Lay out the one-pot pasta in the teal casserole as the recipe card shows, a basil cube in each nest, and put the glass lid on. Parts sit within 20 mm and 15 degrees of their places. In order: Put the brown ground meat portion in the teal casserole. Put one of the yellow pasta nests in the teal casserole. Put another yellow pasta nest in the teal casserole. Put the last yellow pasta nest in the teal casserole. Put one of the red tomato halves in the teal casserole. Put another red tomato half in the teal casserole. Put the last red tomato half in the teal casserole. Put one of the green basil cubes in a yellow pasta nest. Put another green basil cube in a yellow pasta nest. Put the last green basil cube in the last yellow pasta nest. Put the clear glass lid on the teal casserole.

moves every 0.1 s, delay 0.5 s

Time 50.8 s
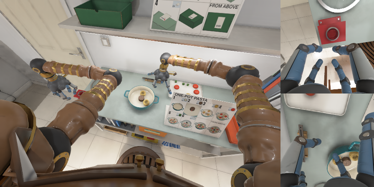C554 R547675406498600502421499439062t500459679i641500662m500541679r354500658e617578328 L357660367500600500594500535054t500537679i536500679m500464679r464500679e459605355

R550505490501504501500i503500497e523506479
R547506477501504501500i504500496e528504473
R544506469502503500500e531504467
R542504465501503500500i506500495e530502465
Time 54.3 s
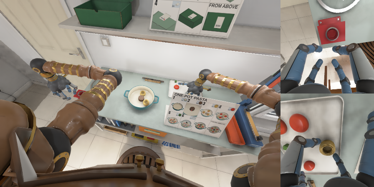C554 R616694385497600505410499456066t500457679i646500658m500543679r354500658e653586290 L357660368500600500594500535054t500537679i536500679m500464679r464500679e458605356

R499497499i493500506r506500505
R499491499i492500506m500495498r505500504e499493504
R500483499i492500506m500496498r504500503
R500476499r505500504
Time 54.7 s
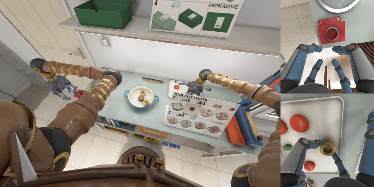C554 R616694385497600505410500456051t500466681i646500658m500536681r354500658e653586290 L357660368500600500594500535054t500537679i536500679m500464679r464500679e458605356

R499475498
R499475499
R499481499i498500501
hold
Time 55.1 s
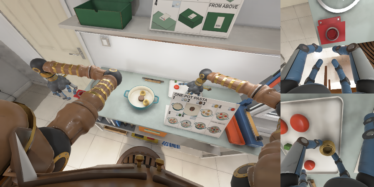C554 R616693385497600505410499456051t500464679i640500663m500535679r360500662e653585290 L357660368500600500594500535054t500537679i536500679m500464679r464500679e458604356

R500498499
hold
hold
R485496500500496500500e494497511
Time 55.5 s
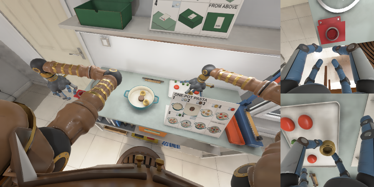C554 R616682385497600505410500456051t500464679i633500668m500536679r365500666e655579289 L357660368500600500594500535054t500537679i536500679m500464679r464500679e458605356

R469492501500491500500e490495518
R457489502500487499500e486496523
R450488503499485499500e482496527
R447488503499485500500e481496527
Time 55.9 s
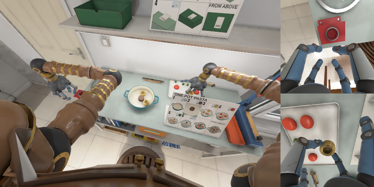C554 R616680385497600505410499456051t500464679i631500668m500536679r365500667e656578288 L357660368500600500594500535054t500537679i536500679m500464679r464500679e458605356

R447489503500485500500e479497528
R448490502500484500500e477499528
R448491502499484500500e475499528
R447493502499484500500e471501530
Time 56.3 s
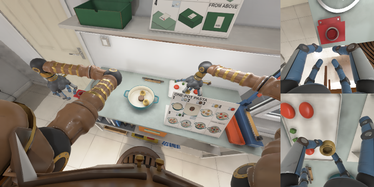C554 R608678385497600504415500448051t500464679i631500668m500536679r365500667e653576294 L357660368500600500594500535054t500537679i536500679m500464679r464500679e458604356

R447495503500484500500e469502530
R447497502500485500500e468501529
R447499499500485500500
R447499494500484500500
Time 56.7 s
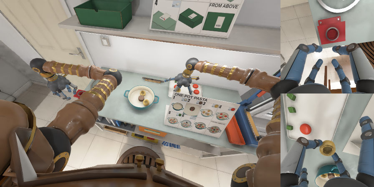C554 R582673387497600503432500427051t500464679i631500668m500536679r365500667e645574305 L357660367500600500594500535054t500537679i536500679m500464679r464500679e458605356

R448500490501484500500e467502523
R449501488501484500500
R449502487500484500500
R449503486500484500500t500504498m499497499
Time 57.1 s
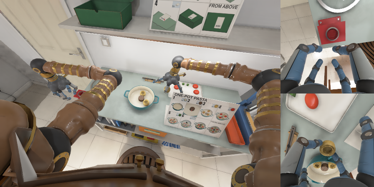C554 R561672389497600501449499414051t500464679i631500668m500536679r365500667e632573318 L357660367500600500594500535054t500537679i536500679m500464679r464500679e459605356

R449503486501484499500e461503519
R449504486500485499500e459502518
R450503486500485500500e458505516
R451503486500484500500e460505513
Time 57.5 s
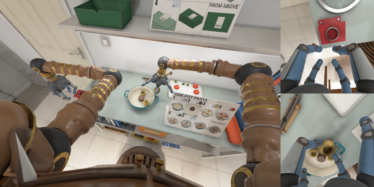C554 R538671387498600501472500404051t500464679i631500668m500536679r365500667e619574327 L357660367500600500594500535054t500537679i536500679m500464679r464500679e459604355

R453503486501485500500e458506512
R461503489501488500500e466506508
R471501492500491501500t500502499m500495498e475505505
R486500495
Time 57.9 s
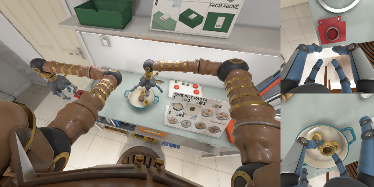C554 R512673381500600500499500400051t500465678i631500668m500537679r365500667e602575336 L357660367500600500594500535054t500537679i536500679m500464679r464500679e459605355

R497499497501499501500
hold
hold
R501499499500500500500
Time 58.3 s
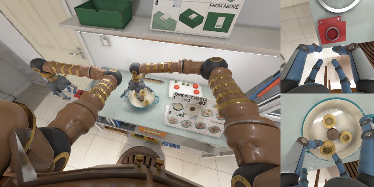C554 R492675376501600500522500402051t500465678i631500668m500537679r365500667e586577341 L357660367500600500594500535054t500537679i536500679m500464679r464500679e459605355

hold
R501508499
R502524499
R502534499
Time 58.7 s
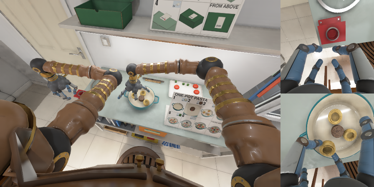C554 R487675375500600500526500403051t500465678i631500668m500536679r365500667e583577342 L357660367500600500594500535054t500537679i536500679m500464679r464500679e459604355

R501532498500500500500e492519498
R501525499e492512499
R501516499
R501508498
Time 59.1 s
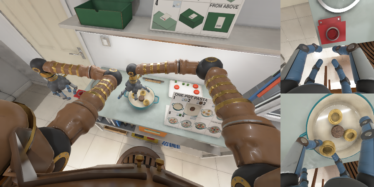C554 R488677375500600500526500403051t500465678i631500668m500536679r365500667e583578342 L357660367500600500594500535054t500537679i536500679m500464679r464500679e459604356

R501503498
hold
hold
hold
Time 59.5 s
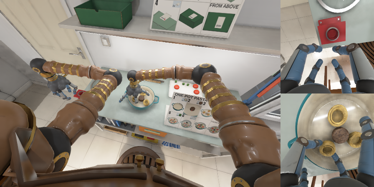C554 R488691375500600500526499403051t500465678i631500668m500536679r365500667e580586341 L357660367500600500594500535054t500537679i536500679m500464679r464500679e459604355

hold
R502499499
Rt500503499m501496499
hold
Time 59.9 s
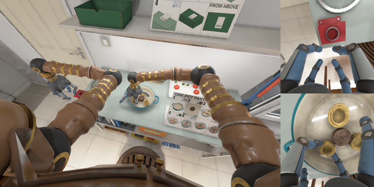C554 R488693375500600500526500403051t500465678i631500668m500536679r365500667e580587341 L357660367500600500594500535054t500537679i536500679m500464679r464500679e459604355

hold
Rt500502499m500498499
Rt500499500m499500500
Rm499501500
Rt500498500m500502500
Rt500498500m500502500
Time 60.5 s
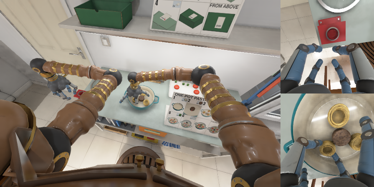C554 R488693375500600500526500403052t500465678i631500668m500536679r365500667e580587341 L357660367500600500594500535054t500537679i536500679m500464679r464500679e459604355

Rt500497500m500503500
Ri507500496r495500496
Rt500498500i510500493r492500494
R501491499i510500492r492500493
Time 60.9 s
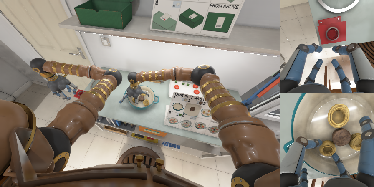C554 R488693375500600500526500403054t500464679i631500668m500537679r365500667e580587341 L357660367500600500594500535054t500537679i536500679m500464679r464500679e459604355

R502478499r494500495
R508466501500502500500i503500497r496500496
R518460505500506500500e516478501
R530466510500509500500e524480498
R541481515500513500500i505500495r499500499e529491494
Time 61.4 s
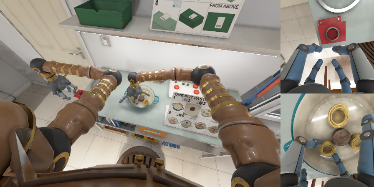C554 R488693375500600500526500403060t500460679i636500666m500540679r363500665e580587341 L357660367500600500594500535054t500537679i536500679m500464679r464500679e459604355

R548492517499515500500i506500495e532497491
R550497518499515500500e531498490
R550499518500515500500e529501489
R549500517500516500500i505500495e528502488
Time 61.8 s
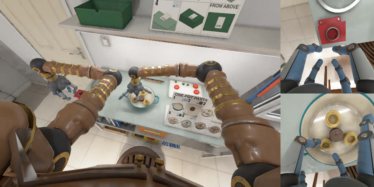C554 R492680376500600501522500402061t500460679i637500665m500541679r355500658e586580341 L357660367500600500594500535054t500537679i536500679m500464679r464500679e459604355

R549500517500516500500i505500496e526501488
R550500517500515499500e524501488
R550501517500515499500i505500496e522502488
R549502517500515500500i505500495e519503489
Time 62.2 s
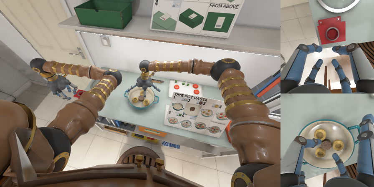C554 R509675383500600500503500400061t500460679i637500665m500541679r354500658e600576337 L357660367500600500594500535054t500537679i536500679m500464679r464500679e459604356

R549502518500515500500e517503489
R549503517500515500500e515503490
R549504517501516499500i505500496
R548504517501516499500i505500496
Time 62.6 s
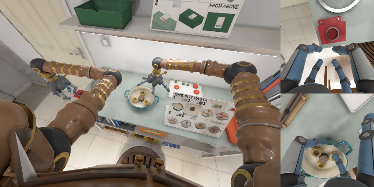C554 R533675392500600500476500403061t500460679i641500662m500541679r354500657e613576331 L357660367500600500594500535054t500537679i536500679m500464679r464500679e459604356

R548504517500515500500e508506493
R549505517500515500500e506505494
R548505517501515499500e503506497
R547506517501514499500e500507499
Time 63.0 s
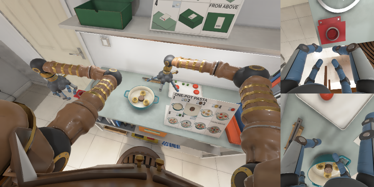C554 R552677399500600499457499410061t500460679i642500661m500541679r354500657e622577325 L357660367500600500594500535054t500537679i536500679m500464679r464500679e459605355

R542505515501513499500
R533504511501510499500
R520503506501506499500
R508500502501503500500
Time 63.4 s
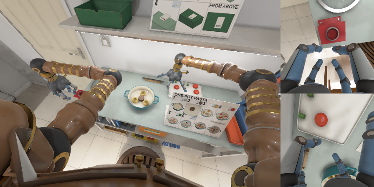C554 R577679408499600499434499425061t500460679i646500658m500541679r354500657e627579321 L357660367500600500594500535054t500537679i536500679m500464679r464500679e459605355

hold
hold
hold
hold
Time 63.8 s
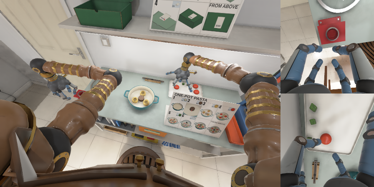C554 R595682414500600500421500439061t500460679i646500657m500541679r354500657e628581319 L357660367500600500594500535054t500537679i536500679m500464679r464500679e458605355

hold
R499499499
hold
hold
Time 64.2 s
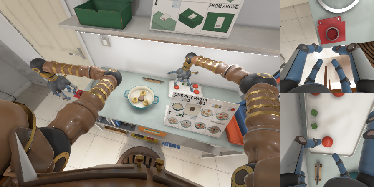C554 R597682415500600500419500441061t500460679i646500657m500541679r354500657e629582319 L357660367500600500594500535054t500537679i536500679m500464679r464500679e458605355

hold
R500512498t500499500m500501500
R500525498e488515506
R499528498
R500521499500500499500
R500516498
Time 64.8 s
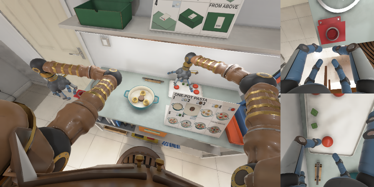C554 R597682415500600500419500441061t500460679i646500657m500541679r354500657e629582319 L357660367500600500594500535054t500537679i536500679m500464679r464500679e458605355

R500510498
R500504498
hold
hold
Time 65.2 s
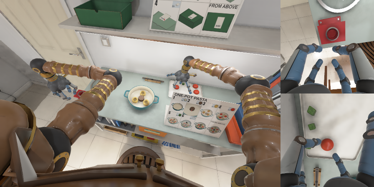C554 R597691415500600500419500441063t500459679i646500657m500541679r354500657e626586320 L357660367500600500594500535054t500537679i536500679m500464679r464500679e458605355

Rt500505500m500494500
Rt500511500m500488500
Rt500511500m500487499
Rt500511500m500488499
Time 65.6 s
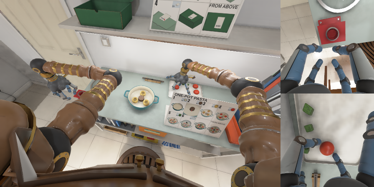C554 R597696415500600499419500441063t500459679i646500657m500541679r354500657e625589320 L357660367500600500594500535054t500537679i536500679m500464679r464500679e459605355

Rt500501498i498500502m500496497r502500502
Rt500500498i496500503m500496497r504500504
R500497499i496500503r505500505
R500491499i496500503m500498499r506500505
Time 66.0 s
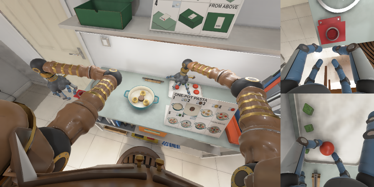C554 R597697415501600500419500441050t500465679i646500657m500535680r354500657e625589320 L357660367500600500594500535054t500537679i536500679m500464679r464500679e459605355

R500483499i495500504r503500502
R500477498
R500474498r502500501e501486504
R500475499e500486504
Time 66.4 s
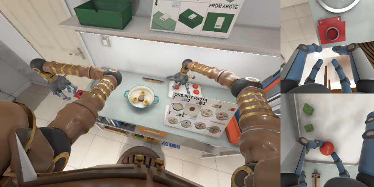C554 R597696415501600500419500441049t500465679i643500660m500534679r356500660e625589320 L357660367500600500594500535054t500537679i536500679m500464679r464500679e459605355

R500481499
R500491499
hold
R500499499
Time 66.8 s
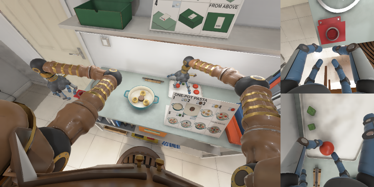C554 R597689415501600500419501441049t500465679i638500664m500534679r361500663e627586319 L357660367500600500594500535054t500537679i536500679m500464679r464500679e458605355

hold
R492497497
R478495493500499500500
R464493490499498499500e488497509
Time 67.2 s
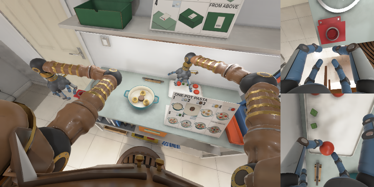C554 R597682415501600500419500441049t500465679i638500664m500534679r363500664e629581319 L357660367500600500594500535054t500537679i536500679m500464679r464500679e459604356

R454491489499498499500e484495513
R448490488499498499500e482495513
R447492487498498499500e478498515
R448492487498498499500e476497516
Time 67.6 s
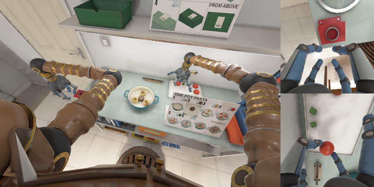C554 R595682414500600500419500441049t500465679i638500664m500534679r363500664e628581319 L357660367500600500594500535054t500537679i536500679m500464679r464500679e458604355

R448493486499497500500e476500515
R448492487499497500500e474500515
R448494487498498500500e470500516
R447495487498498499500e467502516
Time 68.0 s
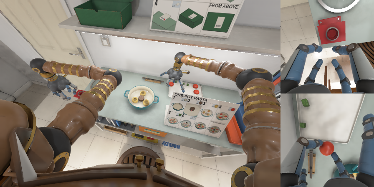C554 R576679410502600499421501439049t500465679i638500664m500534679r363500664e624578323 L357660367500600500594500535054t500537679i536500679m500464679r464500679e459605355

R448495487499498499500e467502515
R448496486499498500500e465502515
R448496487499497500500e463503514
R448498487499497500500e459504514
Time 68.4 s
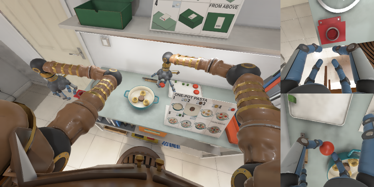C554 R550676405504600497424501436049t500465679i638500664m500534679r363500664e615577329 L357660367500600500594500535054t500537679i536500679m500464679r464500679e459604355

R448500486499498500500e460506511
R449500487499498499500e456507510
R450501487499498499500e456507508
R455502488500498500500e461505506
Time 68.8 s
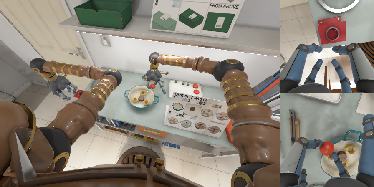C554 R530674400505600495425500434049t500465679i638500664m500534679r363500664e602576336 L357660367500600500594500535054t500537679i536500679m500464679r464500679e459605355

R465502490500498500500e467504504
R479501493
R492500496
hold
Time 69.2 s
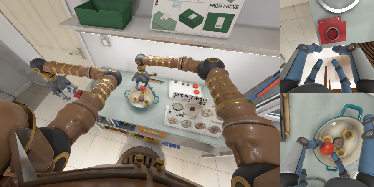C554 R506675395507600493428500431049t500465679i638500664m500534679r363500664e584578341 L357660367500600500594500535054t500537679i536500679m500464679r464500679e459605355

hold
hold
hold
R501512499
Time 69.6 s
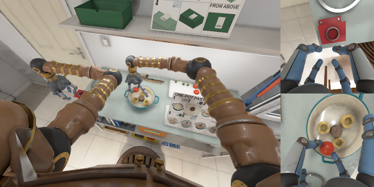C554 R490676391508599493429500429049t500465679i638500664m500534679r363500664e572579343 L357660367500600500594500535054t500537679i536500679m500464679r464500679e460605355

R501525499
R501531499
R502530499e489517498
R501525498
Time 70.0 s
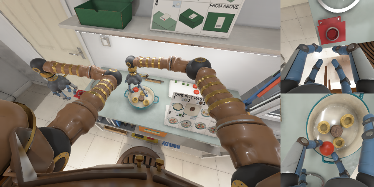C554 R490676391507599493429500429049t500465679i638500664m500534679r363500664e571579343 L357660367500600500594500535054t500537679i536500679m500464679r464500679e459605355

R501518499
R501513499
R501508499
hold
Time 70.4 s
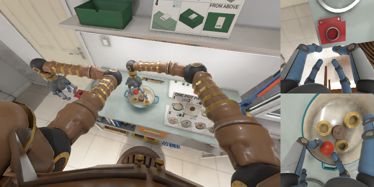C554 R490687392507599492429500429049t500465679i638500664m500534679r363500664e569585342 L357660367500600500594500535054t500537679i536500679m500464679r464500679e459605355

R501500498
hold
hold
hold
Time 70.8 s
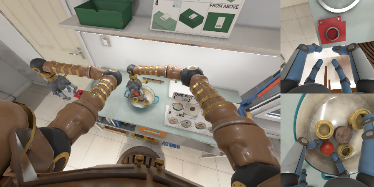C554 R490695392507599492429500429049t500465679i638500664m500534679r363500664e567590341 L357660367500600500594500535054t500537679i536500679m500464679r464500679e459605355

hold
hold
R502499499
hold
